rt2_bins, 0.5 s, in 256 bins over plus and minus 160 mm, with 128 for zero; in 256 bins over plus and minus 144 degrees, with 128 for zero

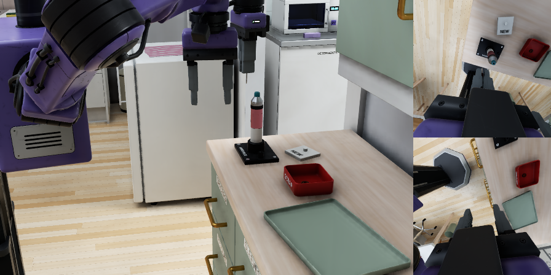R 349 -233 204, 1 1 -100, 96 -27 1, 50. L 494 -41 206, -1 1 -100, 0 -100 -1, 5. Base. Camera 90 -1077 467, 26 89 -36, 96 -29 -2

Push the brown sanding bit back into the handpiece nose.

0 125 124 127 128 128 128 120 136 113 122 128 128 128 255 128 128 128
